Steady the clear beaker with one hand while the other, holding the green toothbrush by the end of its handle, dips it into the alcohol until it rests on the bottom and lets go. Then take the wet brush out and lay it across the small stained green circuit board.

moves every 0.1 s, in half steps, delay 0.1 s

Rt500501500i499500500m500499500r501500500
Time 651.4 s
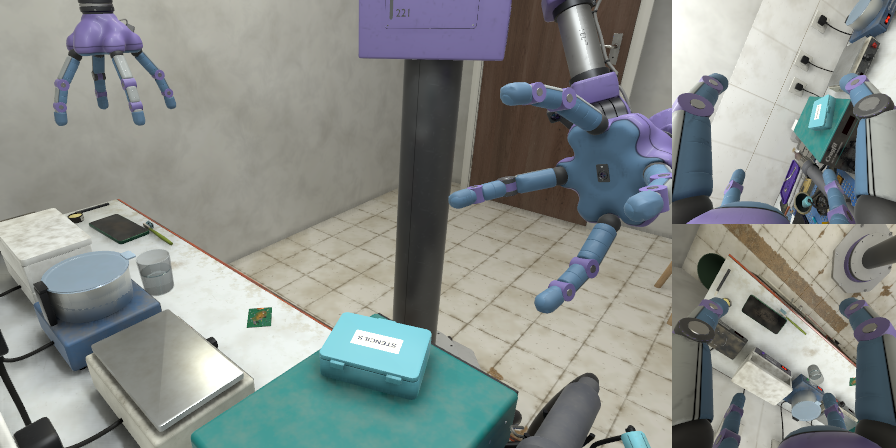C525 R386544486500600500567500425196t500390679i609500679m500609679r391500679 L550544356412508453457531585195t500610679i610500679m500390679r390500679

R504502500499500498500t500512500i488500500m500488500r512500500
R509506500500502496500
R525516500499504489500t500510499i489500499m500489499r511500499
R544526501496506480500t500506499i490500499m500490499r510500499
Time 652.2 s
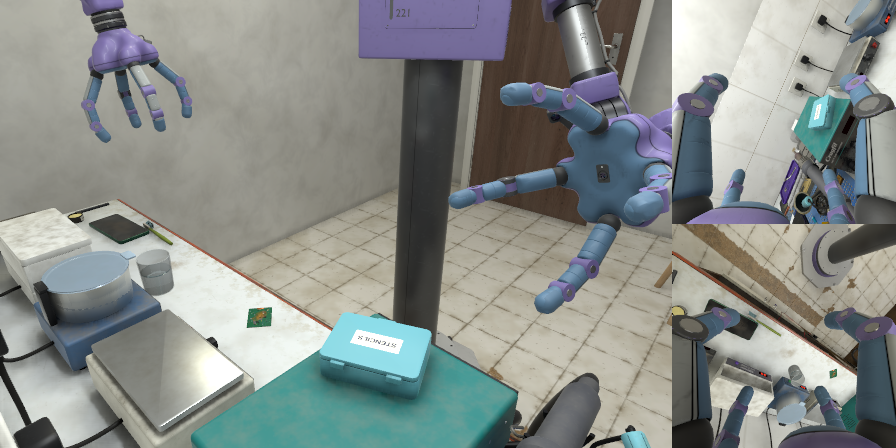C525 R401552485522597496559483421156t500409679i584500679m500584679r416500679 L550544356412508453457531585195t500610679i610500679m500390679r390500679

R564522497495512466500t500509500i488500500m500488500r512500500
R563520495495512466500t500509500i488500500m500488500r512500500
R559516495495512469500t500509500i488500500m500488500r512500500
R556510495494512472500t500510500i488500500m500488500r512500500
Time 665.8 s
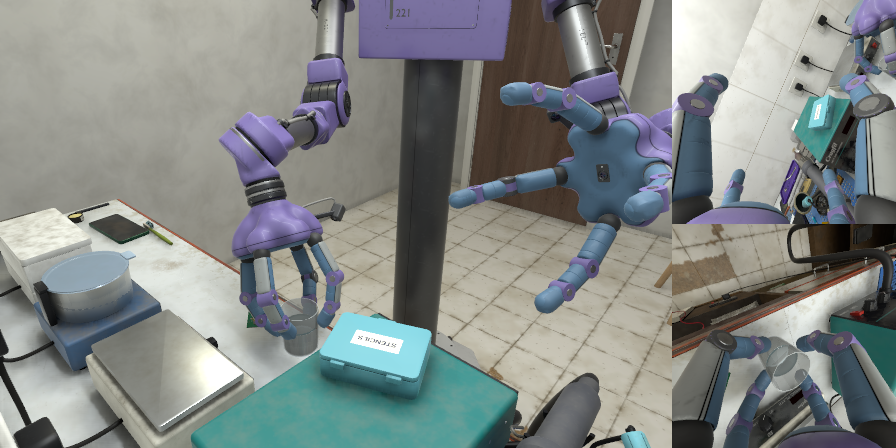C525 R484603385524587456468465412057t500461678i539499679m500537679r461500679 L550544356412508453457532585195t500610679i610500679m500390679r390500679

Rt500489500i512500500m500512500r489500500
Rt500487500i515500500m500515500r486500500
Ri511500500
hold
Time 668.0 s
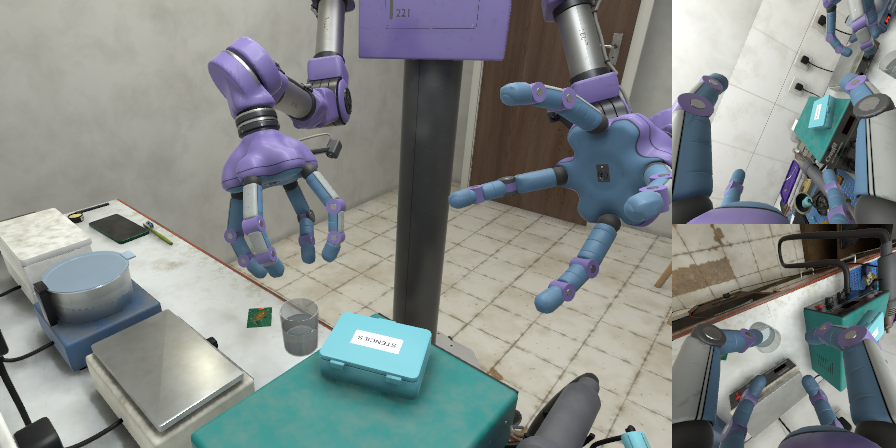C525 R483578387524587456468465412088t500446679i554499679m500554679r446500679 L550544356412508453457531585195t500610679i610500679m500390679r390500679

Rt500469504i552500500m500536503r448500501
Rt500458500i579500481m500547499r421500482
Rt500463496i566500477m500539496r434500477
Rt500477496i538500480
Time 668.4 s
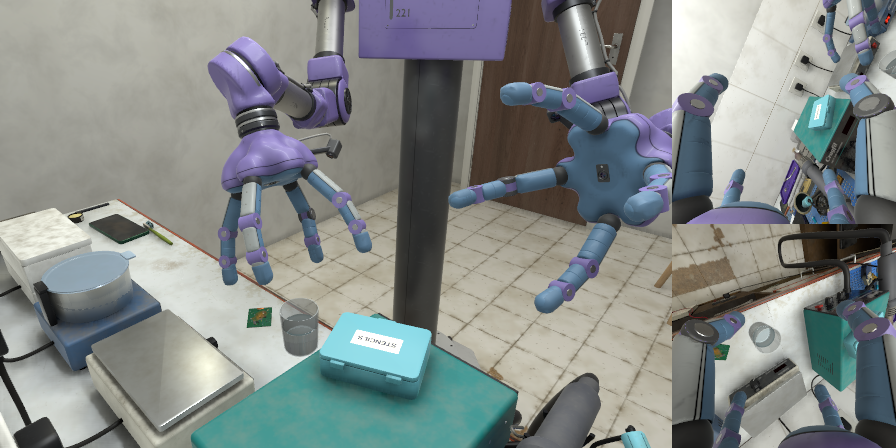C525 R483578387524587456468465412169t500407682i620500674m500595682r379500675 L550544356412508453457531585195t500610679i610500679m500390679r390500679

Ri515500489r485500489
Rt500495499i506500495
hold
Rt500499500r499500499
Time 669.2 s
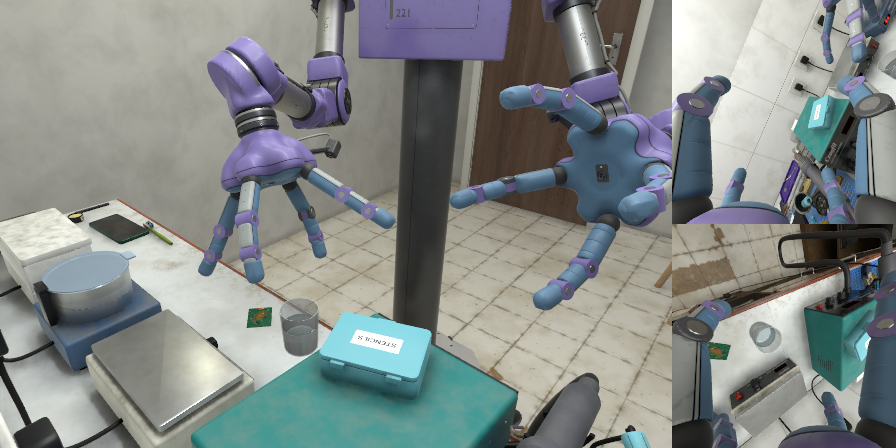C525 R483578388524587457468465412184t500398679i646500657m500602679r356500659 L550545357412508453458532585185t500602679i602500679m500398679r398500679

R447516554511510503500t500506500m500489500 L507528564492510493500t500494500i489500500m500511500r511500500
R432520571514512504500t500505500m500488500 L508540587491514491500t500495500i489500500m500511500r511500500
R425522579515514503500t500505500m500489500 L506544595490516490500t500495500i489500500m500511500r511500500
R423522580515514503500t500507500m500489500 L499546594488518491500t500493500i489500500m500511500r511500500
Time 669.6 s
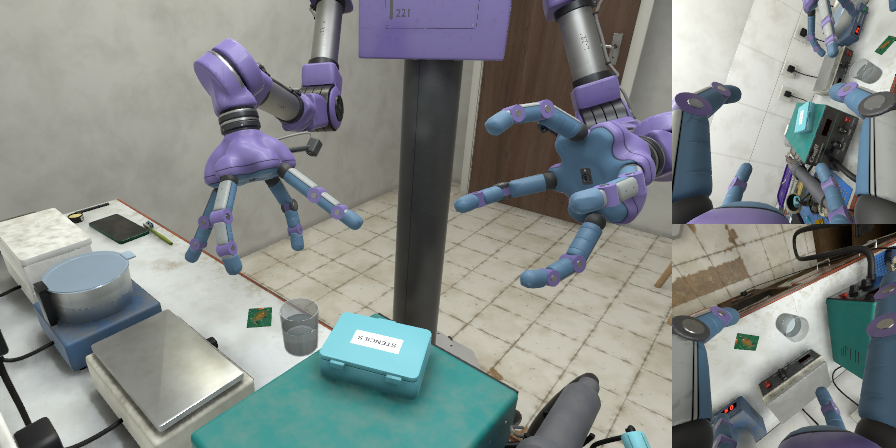C525 R471582400519590461462471412161t500407679i646500657m500588679r356500659 L552551371409511459466539586162t500593679i589500679m500411679r412500679

R423522580515514503500t500508500m500488500 L490550592487520489500t500492500i489500500m500511500r511500500
R423524580516514505500t500508500m500488500 L476556581486522487500t500492500i489500500m500511500r511500500
R423524580516514505500t500508500m500488500 L457560568483524486500t500492500i489500500m500511500r511500500
R421522581516514505500t500508500m500488500 L438560549483524486500t500491500i495500500m500505500r505500500
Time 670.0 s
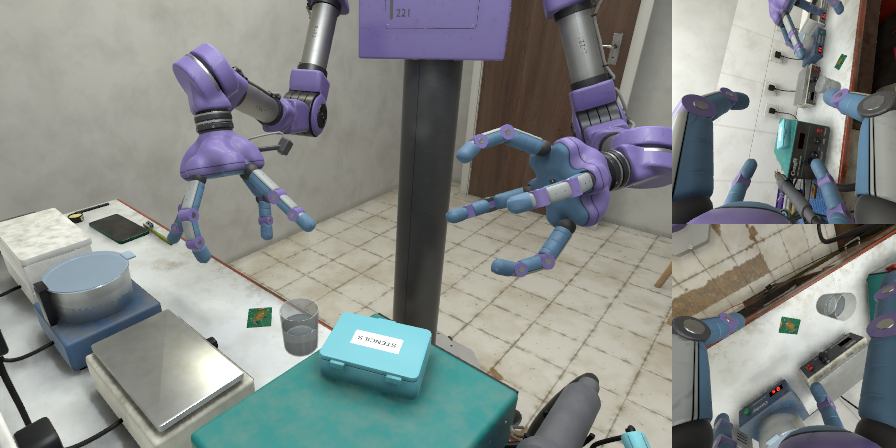C525 R455586418513594470453479414137t500417679i646500657m500574679r356500659 L548562390406516470482550585139t500583679i575500679m500425679r425500679

R421524581515514503500t500508500m500488500 L421558527486522487500t500491500i495500500m500505500r505500500
R422524579515514503500t500508500m500488500 L413554504486522487500t500491500i496500500m500504500r504500500
R422522579515512503500t500508500m500488500 L407550489488520486500t500491500
R425522579515512503500t500511500m500488500 L406546478489516488500t500495500i488500499m500512499r512500499
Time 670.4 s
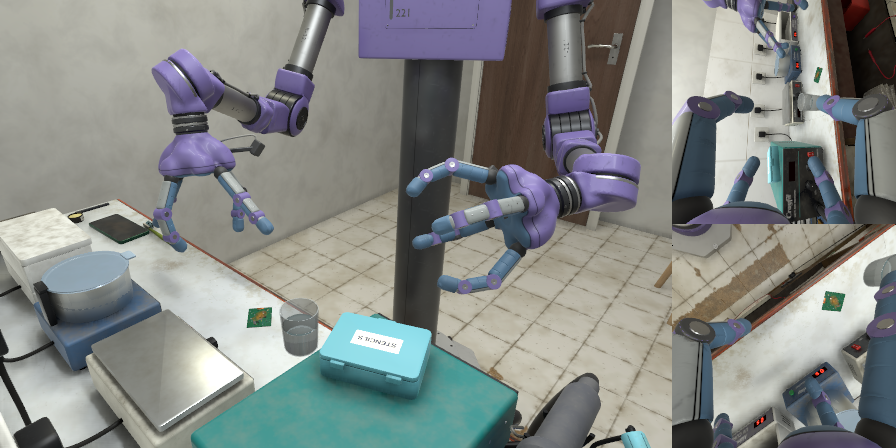C525 R438591435508597479445486418112t500427679i646500657m500559679r356500659 L532574394404522484500560580121t500572679i569500679m500431679r431500679

R423522580515514503500t500512500m500487499 L405542472489514488500t500497500i499500500m500501500r501500500
R423524580518514504500t500512500m500487494 L408538465492514489500
R423522580516514505500t500513500m500488489 L410534464492512489500
R425522579515514503500t500513500m500487486 L427528471493510490500
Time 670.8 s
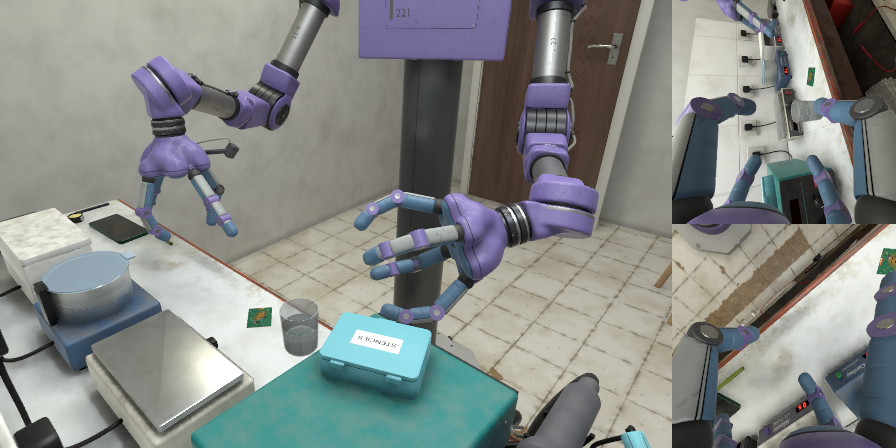C525 R419597455502600491436495423077t500444679i646500657m500541673r356500659 L509584388404528494515566574115t500568679i567500679m500433679r433500679

R426522578515514503500t500513496m500489490 L456518481
R439518563513512502500t500513490m500489495 L483510489498500496500
R460510540508506502500t500511487m500490498
R479506520t500511488m500494499
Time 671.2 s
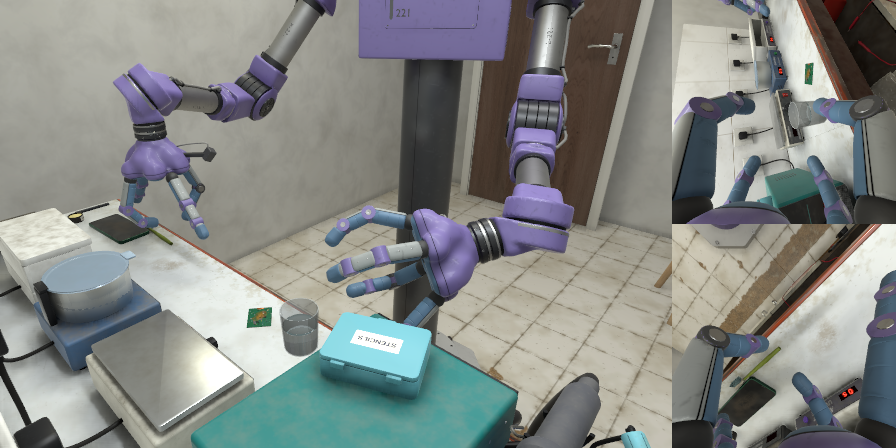C525 R407600468501600499430500428049t500460672i646500657m500528663r356500659 L503587385405531496518567572115t500568679i567500679m500433679r433500679

R493502508503502501500t500510493m500495499 L500500500
Rt500508497m500497500
R501500497500500500500t500506499
Rt500504500
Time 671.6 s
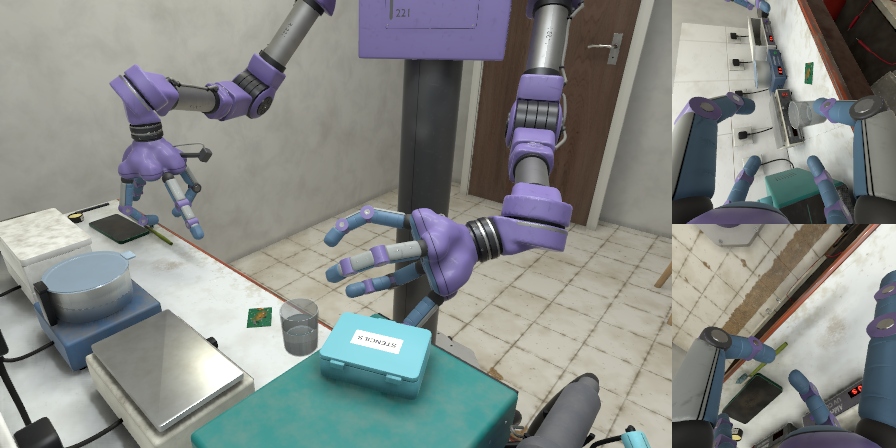C525 R406601469500600500430500429030t500473663i646500657m500522663r356500659 L503587385405531495518567572115t500568679i567500679m500433679r433500679

R500500500t500504500
Rt500501500
R498502501t500502499i498500501m500496498r499500499 L493502499
R497508504i499500500m500498499r498500498 L480506497
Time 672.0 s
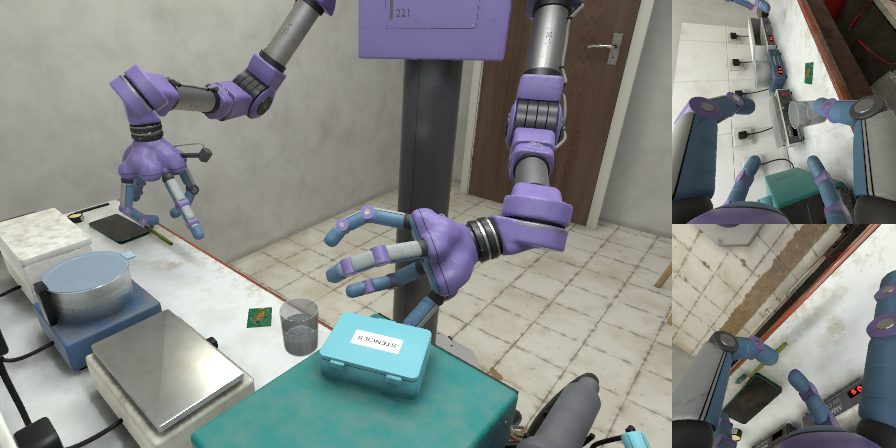C525 R406601469500600500430500429027t500476663i646500658m500522663r356500659 L503587385405531495518567572115t500568679i567500679m500433679r433500679

R490524507t500503498i498500502m500496497r500501500 L461514496
R483542514500498500500t500501501i502500499m500502501r497500497 L437524493
R483550514 L428528493
R490548510 L435524497
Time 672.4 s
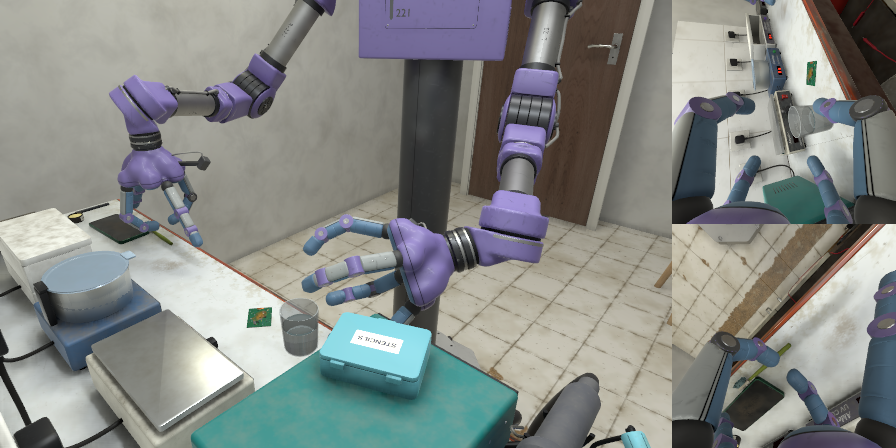C525 R403607471500600501430501428022t500478662i646500658m500520661r357500660 L493591384405530496518567572115t500568679i567500679m500433679r433500679

R497534504r496500496 L453518498
R500520500 L471512497
R500510500 L484506500
hold
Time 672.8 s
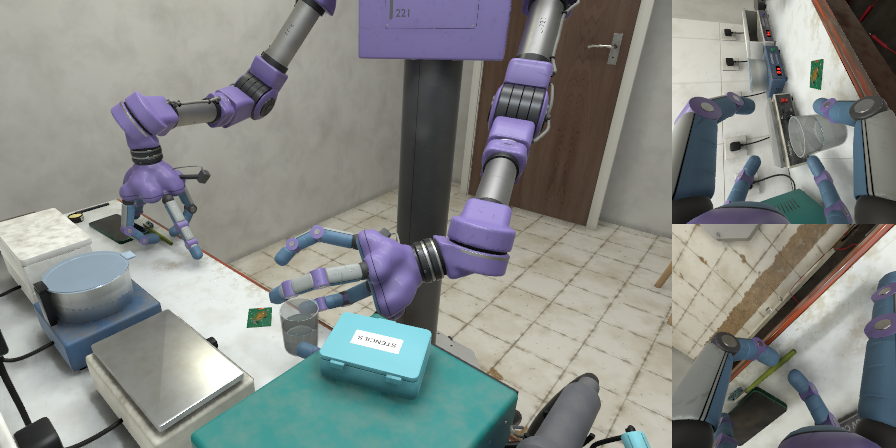C525 R402614472500600500431500428024t500478663i645500659m500521663r357500660 L484594384405531495518567572115t500568679i567500679m500433679r433500679

hold
hold
Lt500492500i506500500m500494500r505500500
hold
Lt500492500i506500500m500494500r505500500
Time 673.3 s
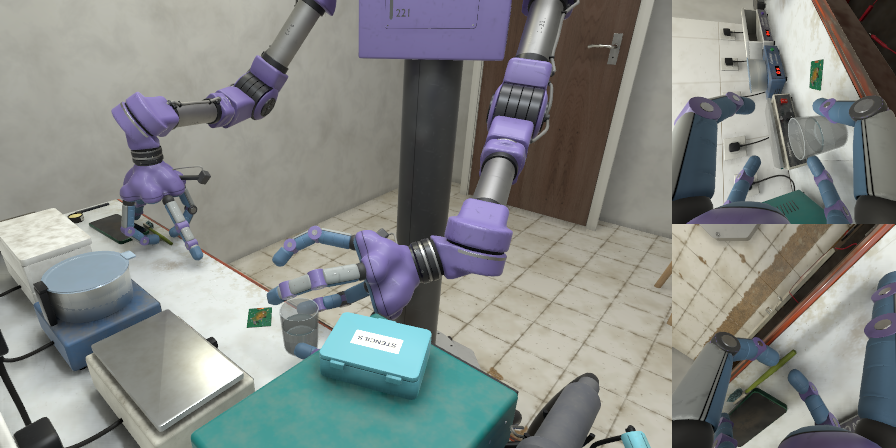C525 R402614472500600500431500428024t500478663i645500659m500521663r357500660 L484594384405531495518567572114t500566679i568500679m500432679r434500679

Lt500493500i506500500m500494500r505500500
Lt500493500i506500500m500494500r505500500
Li506500500m500494500r505500500
Li506500500m500494500r505500500
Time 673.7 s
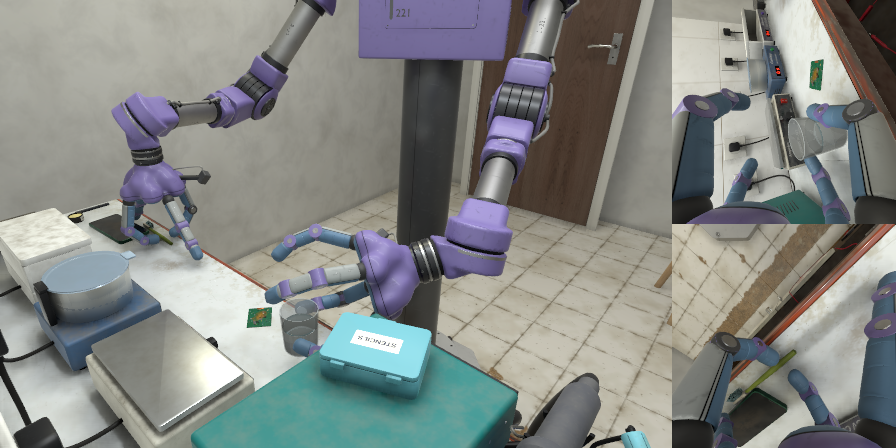C525 R402614472500600500431500428024t500478663i645500659m500521663r357500660 L484594384405531495518567572112t500554679i577500679m500423679r441500679

Li506500500m500494500r505500500
Li506500500m500494500r505500500
Li506500500m500494500
Li506500499m500494499
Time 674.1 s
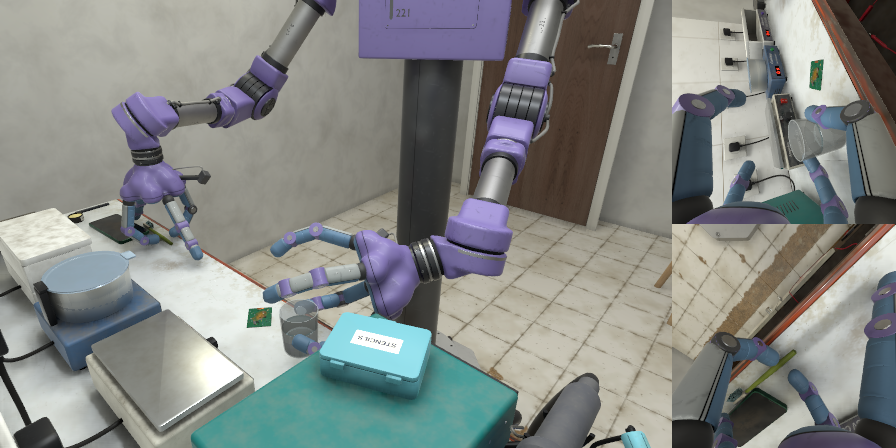C525 R402614472500600500431500428024t500478663i645500659m500521663r357500660 L484594384405531495518567572118t500553679i584500679m500416679r447500679

Li506500499m500494499
Li506500499m500494499
R500502500 Li506500499m500494499
R500506500 Li506500499m500494499
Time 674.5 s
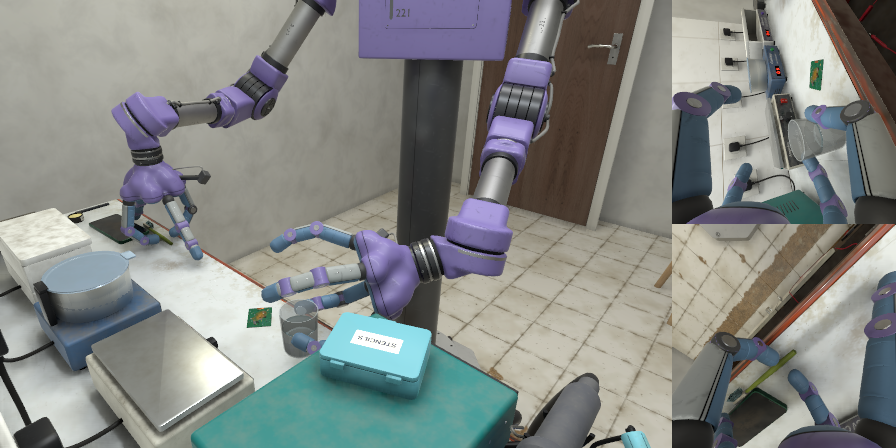C525 R402614472500600500431500428024t500478663i645500659m500521663r357500660 L484594384405531495518567572124t500553679i590500678m500410678r447500679

R500510500 Li506500499m500494499
R500512500 Li506500499m500494499
R500512500 Li506500499m500494499
R500512500r497500498 Li506500499m500494499
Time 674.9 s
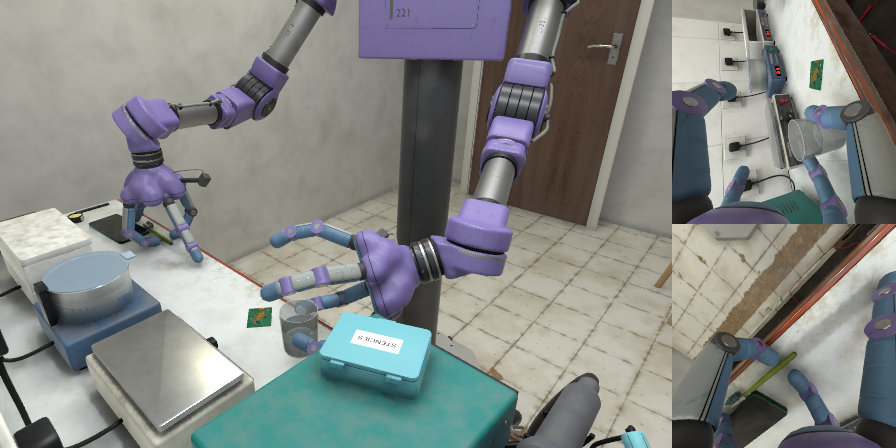C525 R402616472500600500431500428024t500478663i645500659m500521663r356500660 L484594384405531495518567572132t500553679i598500677m500402677r448500679

R500500500 Li506500498m500494498
Rm500501501r498501497 Li506500498m500494498
Rr498501498 Li506500498m500494498
Rr499500499 Li506500498m500494498
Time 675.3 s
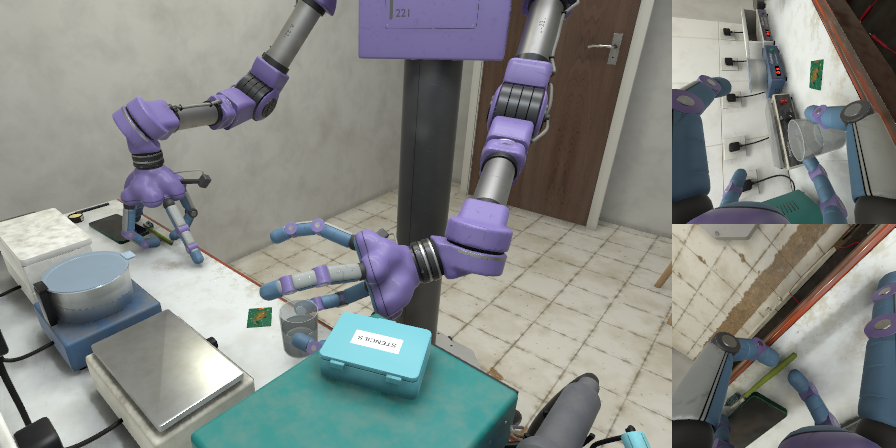C525 R402616472500600500431500428024t500478663i645500659m500522663r355500658 L484594384405531495518567572139t500553679i606500675m500394675r448500679

Li506500498m500494498
Li506500498m500494498
Rt500505500m500495500 Li506500498m500494498
R498498501 Li506500498m500494498
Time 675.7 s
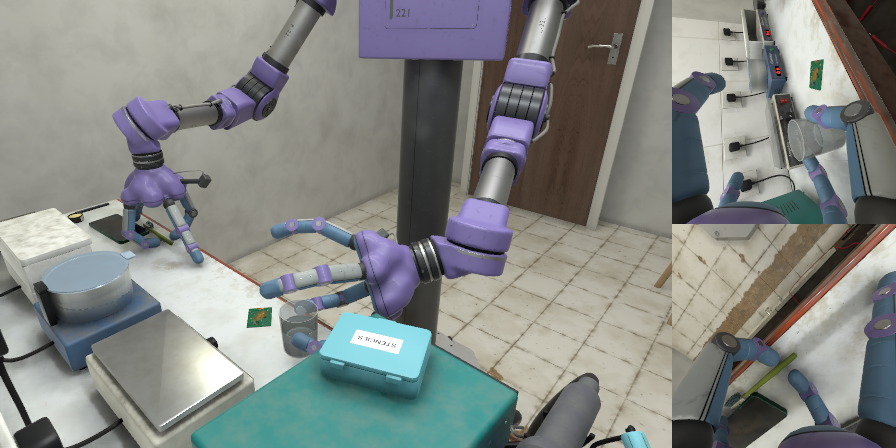C525 R402616472500600500431500428024t500478663i645500659m500522663r354500657 L484594384405531495518567572145t500553679i612500673m500388673r448500679

Rt500505500m500495500 Li506500498m500494498
R500498500t500505500m500495500 Lt500499499i506500497m500494497
Rt500505500m500495500 Li506500497m500494497
Rt500505500m500495500 Lt500499499i506500497m500494497
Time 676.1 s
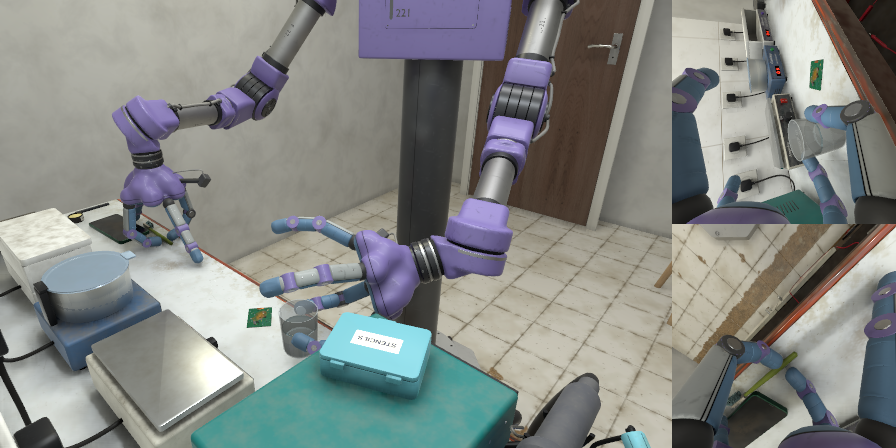C525 R402615472500600500431500428012t500484663i645500659m500516663r354500657 L484594384405531495518567572152t500553679i619500671m500381671r448500679

Rt500505500m500495500 Lt500498499i506500497m500494497
Rt500505500m500495500 Lt500496499i506500497m500494497
Rt500500499m500499499 Lt500495498i505500497m500495497
Rt500501498i499500501m500497497r504500503 Lt500495498i504500498m500496498
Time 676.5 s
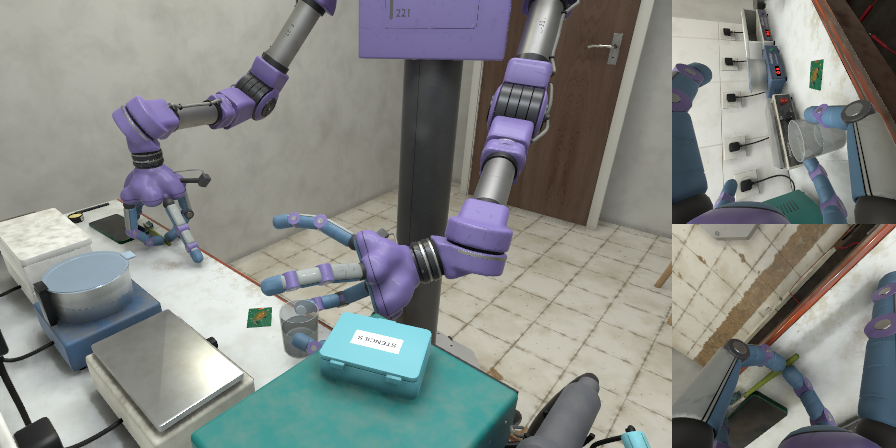C525 R402615472500600500431500428002t500490663i645500659m500511664r354500657 L484594384405531495518567572157t500551678i626500667m500374667r447500679

Ri497500503r505500505 Lt500496499r501501499
Rt500503499i495500504m500496498r506500505 Lt500496498i502500499m500498499
Rr507500506 Li502500499m500498499r502502499
Ri496500503r507500505 Lt500498499r503503499
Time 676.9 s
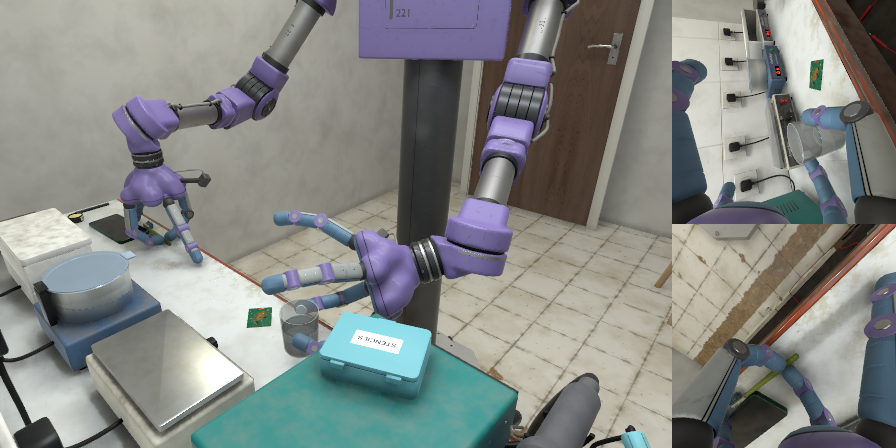C525 R402615472500600500430500428001t500490663i640500662m500511663r358500661 L484594384405531495518567572157t500546676i630500665m500370665r446499679

Rt500502498i495500504r508500506 Li502500499m500498499r505504499
R500500500
R500496500 L500502500
R501492502r504501503 L500506500
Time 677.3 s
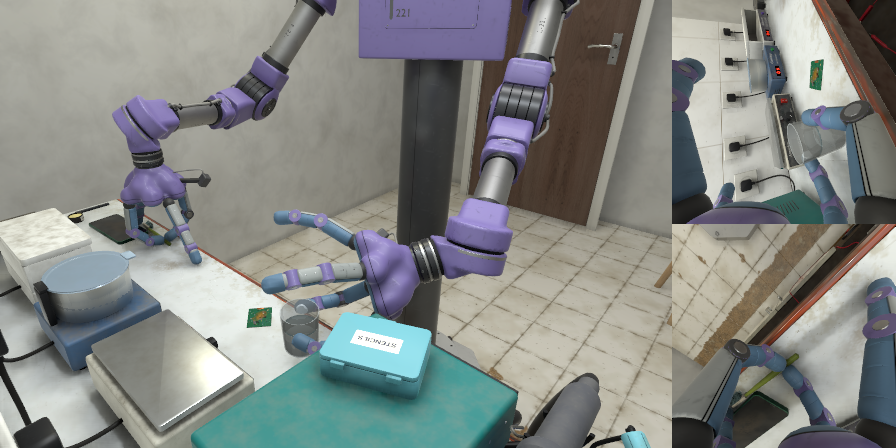C525 R402615472500600500430500428001t500490663i636500666m500511663r365499666 L484594384405531495518567572159t500547676i632500665m500368665r447500679

R504480503
R504466503500498500500 Lt500501500i502500499m500498499r501500500
R501462502500494500500
R501468502502488499500 Lr500501501
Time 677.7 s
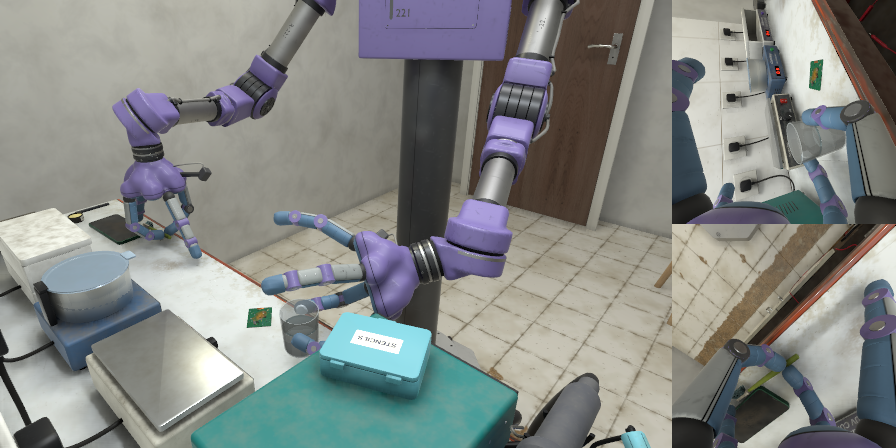C525 R403611473500600500431500428001t500490663i635500667m500511663r368500669 L484595384405531495518567572160t500547676i632500664m500368664r448499679

R500482500504478500500 Lt500498500i502500499m500498499r500503501
R499494498505468502500 Lt500497499r501504500
R498500496505462502500 Lt500495498i502500499m500498499
R496502497504462500500
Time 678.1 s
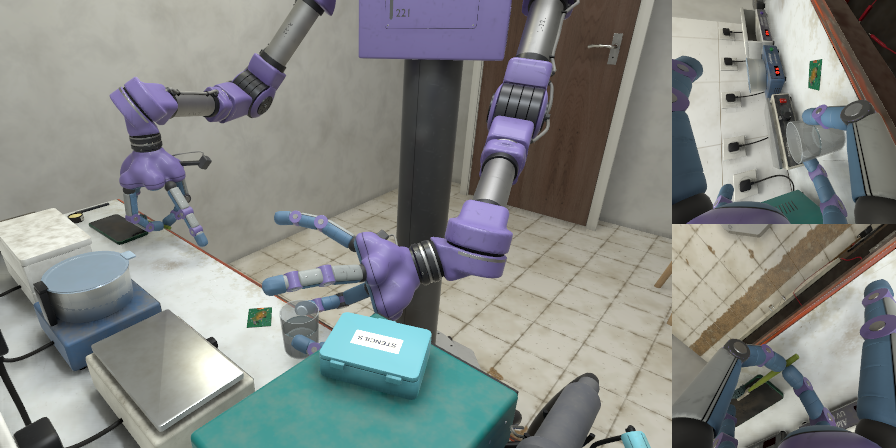C525 R403607473499600503446502416001t500490663i635500667m500511663r368500669 L484595384405531495518567572162t500548676i634500663m500366664r447500680

R498502496504462500500
R499504498505462502500
R498502496505464502500
R498502496505464502500
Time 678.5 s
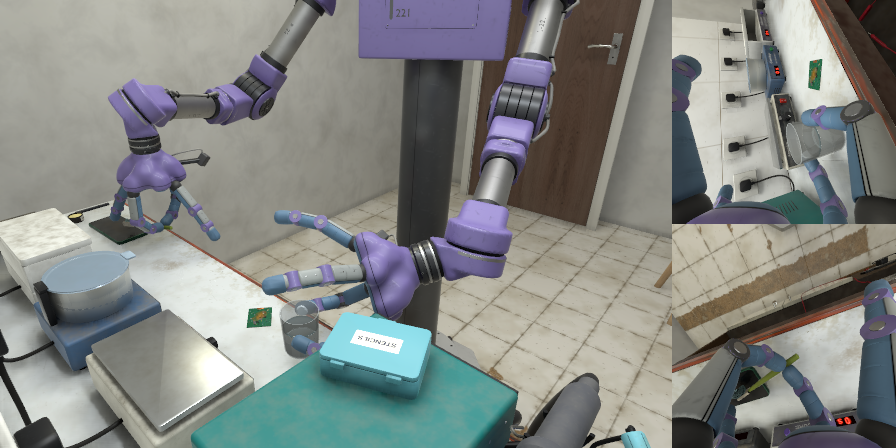C525 R402607472498600506472505404001t500490663i635500667m500511663r368500669 L484595384405531495518567572161t500546675i635500663m500365663r446500679

R498502496505462502500
R499502498505462502500
R497502499504464503500
R497502499504464503500
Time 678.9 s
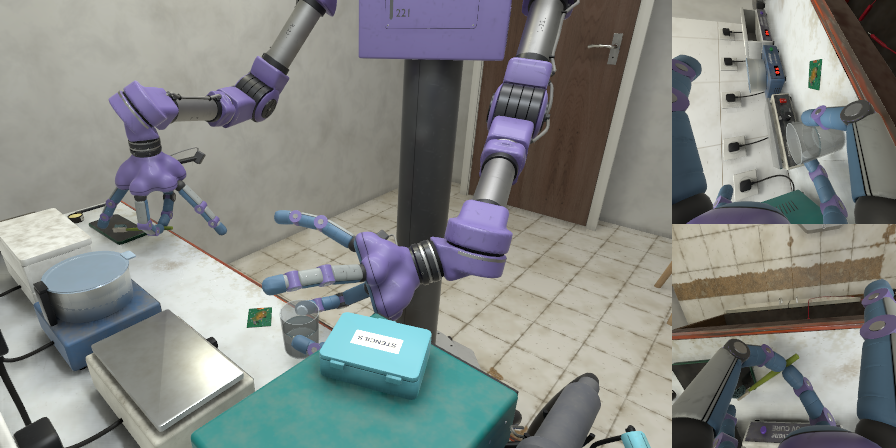C525 R402607472495600508496508400001t500490663i635500667m500511663r368500669 L484595384405531495518567572161t500546675i635500663m500365663r446500679

R499502498505462502500
R498502496505462502500
R499504498504464500500
R499504498504466503500
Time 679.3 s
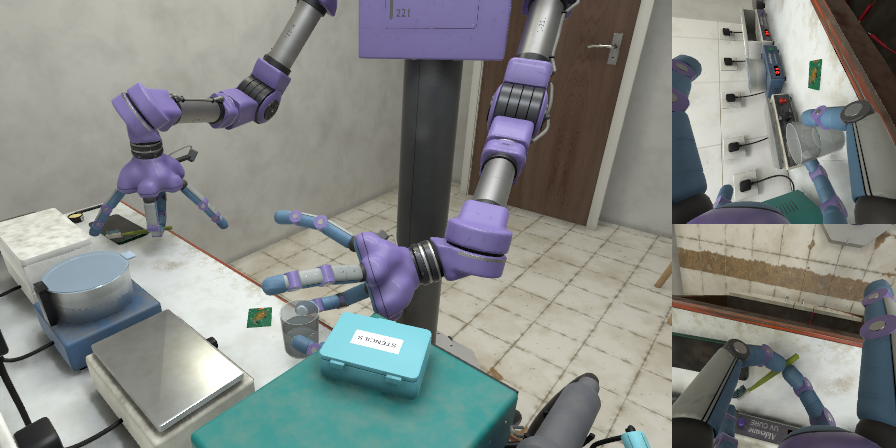C525 R401608471492599510523511403001t500490663i635500667m500511663r368500669 L484595384405531495518567572161t500546675i635500663m500365663r446500679

R499510498501472506500
R499518498499480507500
R500524500497490511500
R500526500493496517500
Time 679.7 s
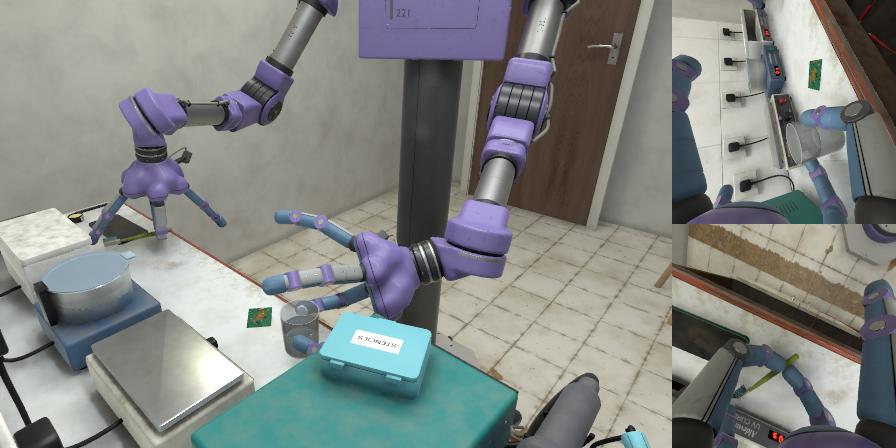C525 R401610471487599509543514411001t500490663i635500667m500511663r368500669 L484595384405531495518567572161t500546675i635500663m500365663r446500679

R503520501487498523500
R501514502486496528500
R503506501485494531500
R503502501484494534500
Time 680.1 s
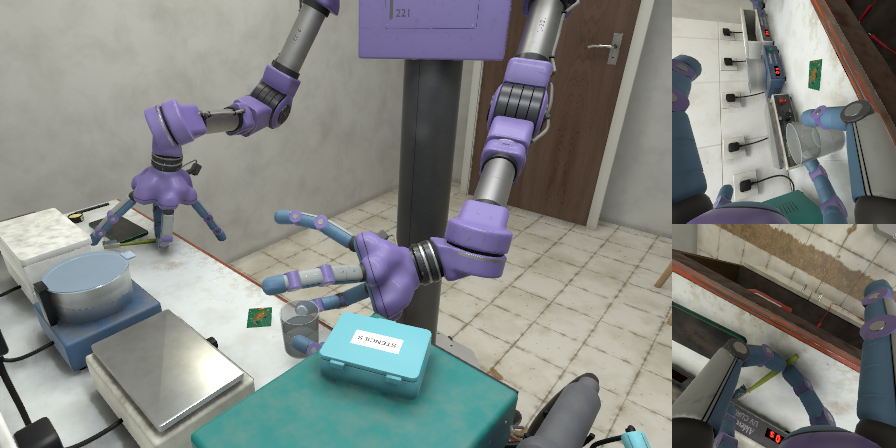C525 R400614471471596501543514411001t500490663i635500667m500511663r368500669 L484595384405531495518567572161t500546675i635500663m500365663r446500679

R501500502482496535500
R503500501482494535500
R503502501483494536500
R501502502482494535500
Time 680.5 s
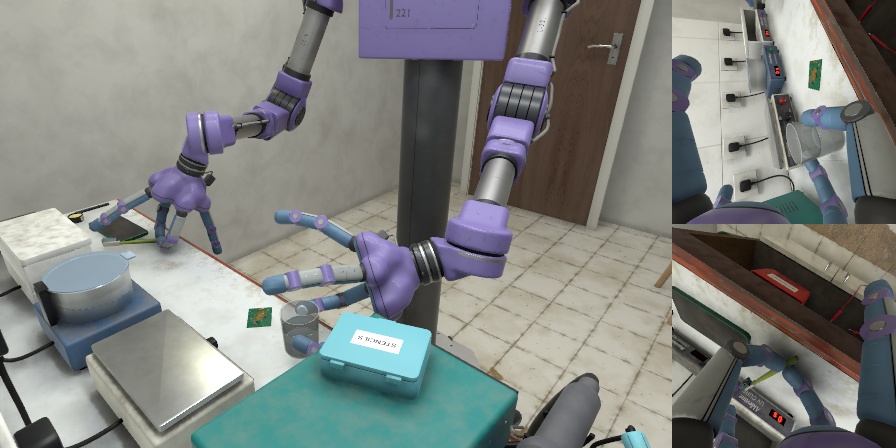C525 R400614470449586489543514411001t500490663i635500667m500511663r368500669 L484595384405531495518567572161t500546675i635500663m500365663r446500679

R501504502482496535500
R501502502483496532500
R503502501488496525500
R501502502493498513500
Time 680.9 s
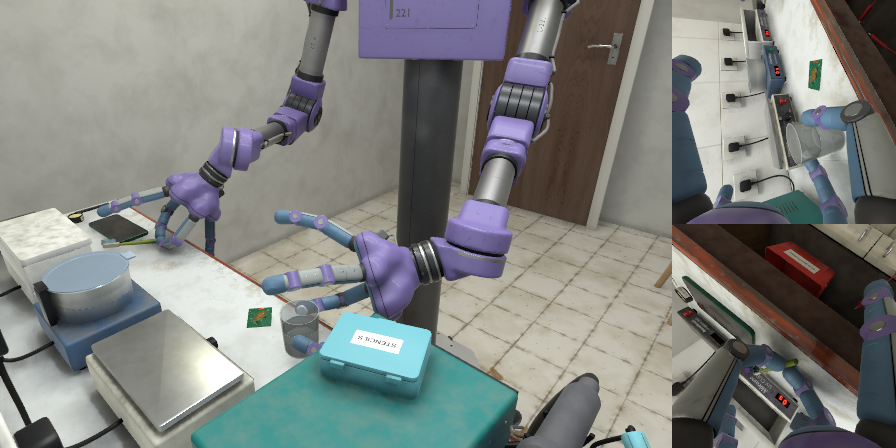C525 R399614470431569477543514411002t500490663i635500667m500511664r368500669 L484595384405531495518567572161t500546675i635500663m500365663r446500679

R500502500497498506500
hold
R500500500500500500500
R500500500t500502499m499496497
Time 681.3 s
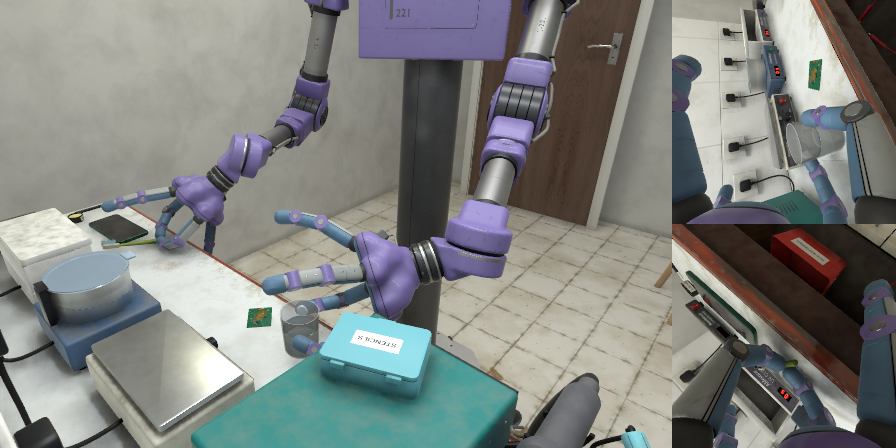C525 R399614470427563474544514411002t500490663i635500667m500511664r368500669 L484595384405531495518567572161t500546675i635500663m500365663r446500679

hold
hold
R500494500
R500484500
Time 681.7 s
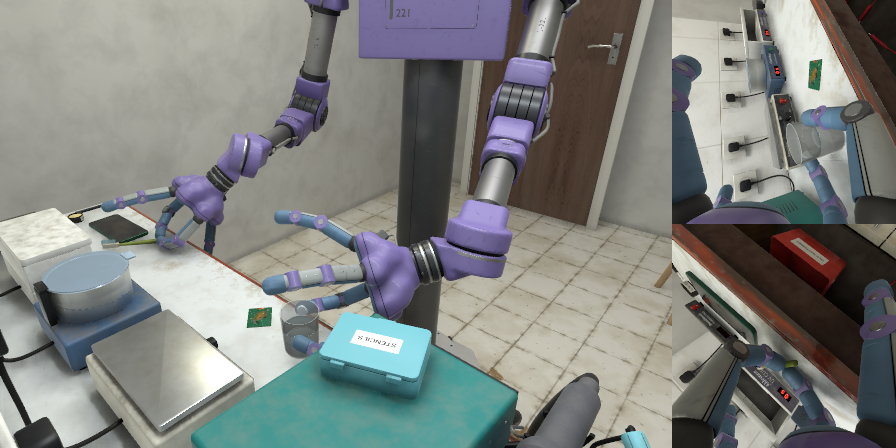C525 R399614470427564474544514411002t500490663i635500667m500511664r368500669 L484595384405531495518567572161t500546675i635500663m500365663r446500679

R500466500
R504448498498502496500
R512432493492508489500
R523422488483514482500
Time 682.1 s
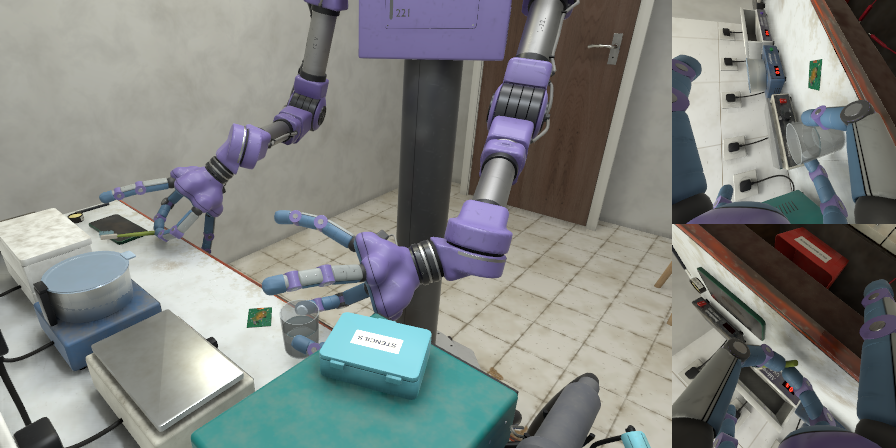C525 R400607470428564474543513411002t500490663i635500667m500511664r368500669 L484595384405531495518567572161t500546675i635500663m500365663r446500679

R533418485480518476500
R534416484479520475500t500503498m500495496r501500500
R535416481479520473500i499500500r502500501
R536418483480522472500i498500501m501494496r504500502
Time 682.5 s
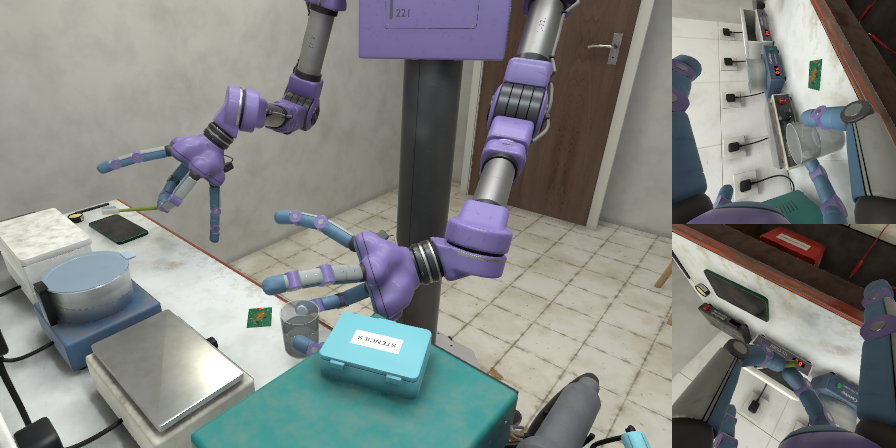C525 R407588467436572473531492405002t500490663i635500667m499511663r369500669 L484595384405531495518567572161t500546675i635500663m500365663r446500679

R537418480480522472500t500504497i496500503m501494495r505500503
R536420478480522472500i493500505r506500503
R535426476481522469500r505500503
R535430476483522468500i497500501r504500502
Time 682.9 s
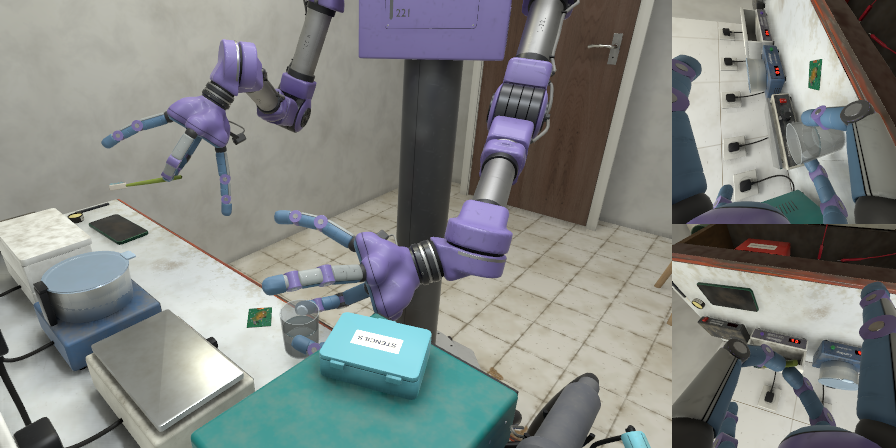C525 R414573463446579471515475404002t500490663i631500670m500511663r374500672 L484595384405531495518567572161t500546675i635500663m500365663r446500679

R536432474484522470500
R535434472484522470500i498500501r502500501
R536440469484522470500i495500503
R535444468484522470500
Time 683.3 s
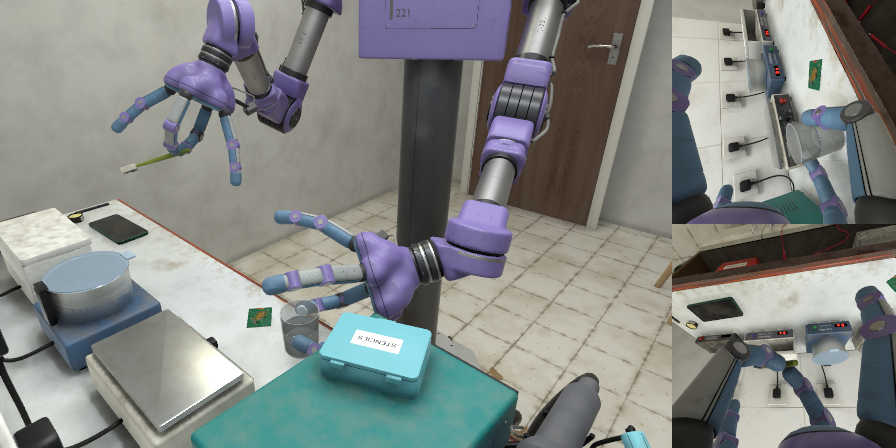C525 R422559458459585468493462408002t500490663i627500671m500511663r378500674 L484595384405531495518567572161t500546675i635500663m500365663r446500679

R537448467486522469500
R536454465487522468500
R534460461487522468500
R534466459487522468500
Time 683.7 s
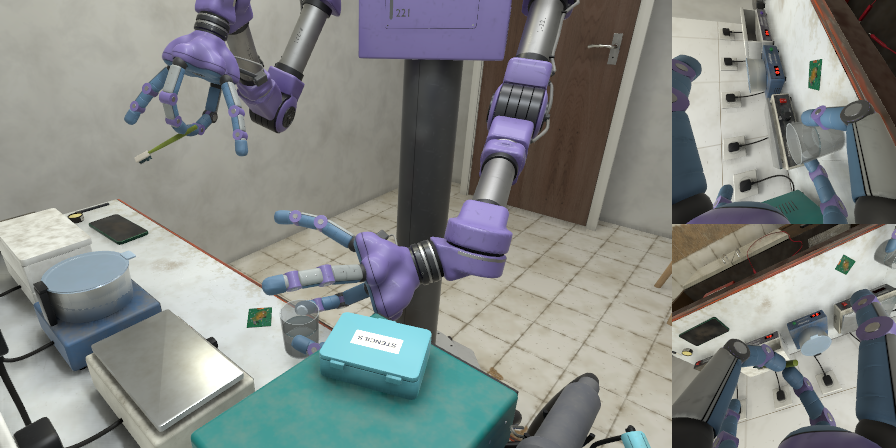C525 R431548451472589464469456415002t500490663i622500674m500511663r379500674 L484595384405531495518567572161t500546675i635500663m500365663r446500679

R534472459489522467500
R535476456489522467500
R533482452489522467500
R532488451491522466500
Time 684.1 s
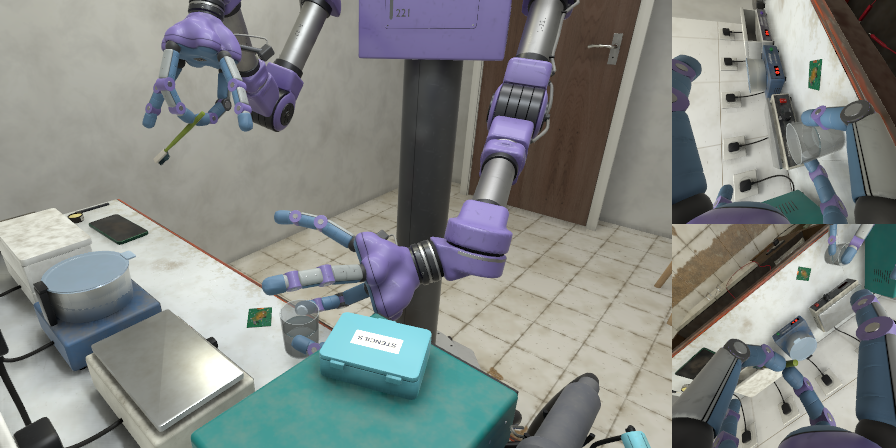C525 R438542442488591460446460426002t500490663i622500674m500511663r379500674 L484595384405531495518567572161t500546675i635500663m500365663r446500679

R534494445493520465500
R533498443494520467500
R534506441494520467500
R533512439494520467500
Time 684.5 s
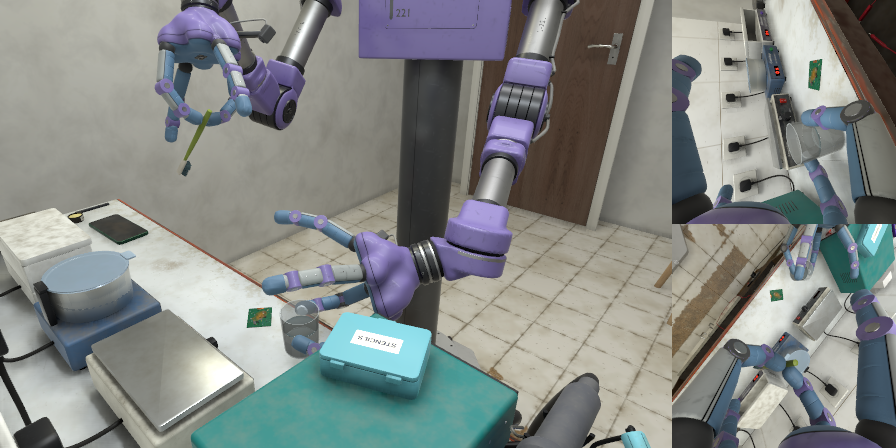C525 R446541431503590456427472438002t500490663i622500674m500511663r379500674 L484595384405531495518567572161t500546675i635500663m500365663r446500679

R534518436495520466500
R533522435494520464500
R533530430496520463500
R532534428497518465500
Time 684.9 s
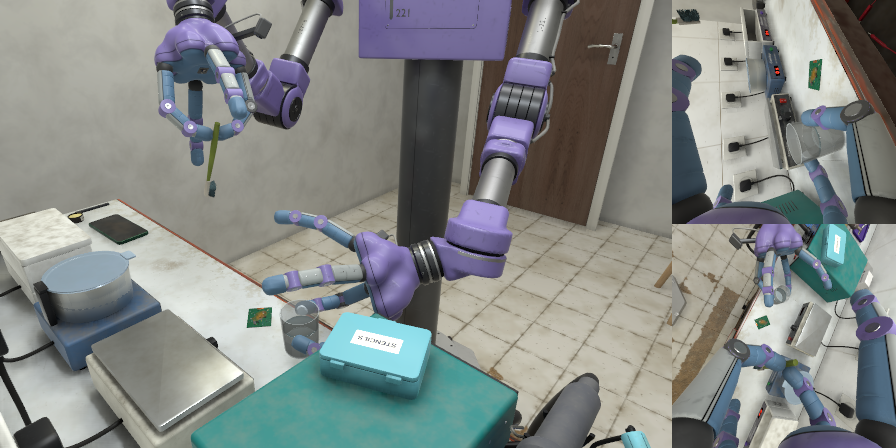C525 R454544417519586452413491451002t500490663i622500674m500511663r379500674 L484595384405531495518567572161t500546675i635500663m500365663r446500679

R532538426497516465500
R532544424499516464500
R531548422501516463500
R531552419502516465500
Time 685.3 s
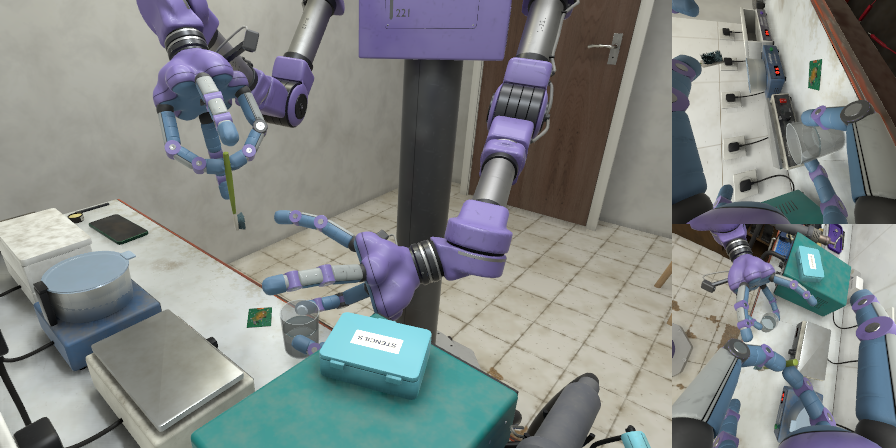C525 R461552401535578449409516462002t500490663i622500674m500511663r379500674 L484595384405531495518567572161t500546675i635500663m500365663r446500679

R532554417503516464500
R532556417503514464500
R528556426503512469500
R523554438504512473500
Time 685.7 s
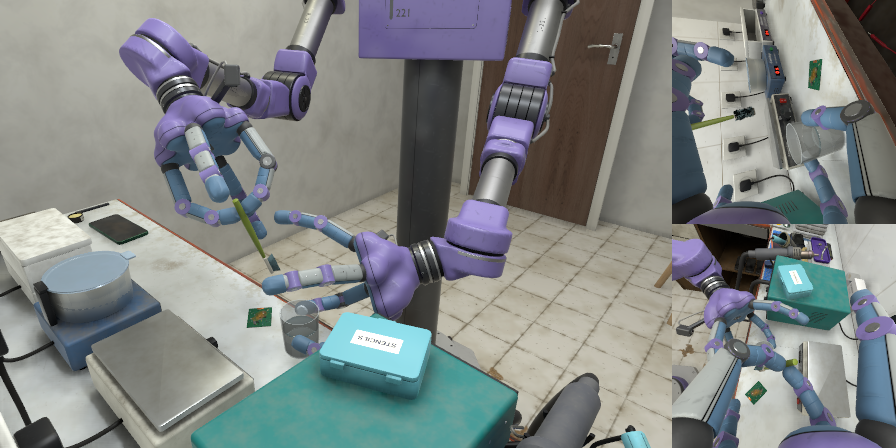C525 R469562383550569447413541472002t500490663i622500674m500511663r379500674 L484595384405531495518567572161t500546675i635500663m500365663r446500679

R513538461502508483500
R505522484
hold
hold
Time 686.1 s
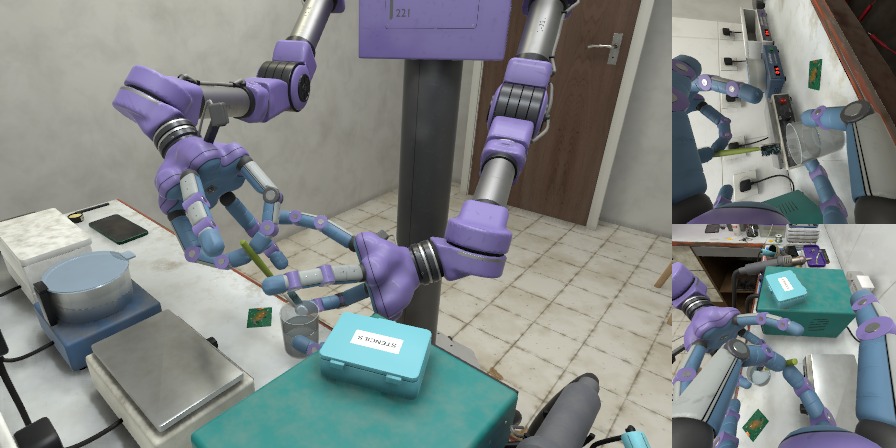C525 R473570374556563446419554478001t500490663i622500674m501511663r379500674 L484595384405531495518567572161t500546675i635500663m500365663r446500679

R498502501 Lt500502501i502500499m500498499r503500499
Lt500503502
Lr503501499
Li502500499m500498499r503502499
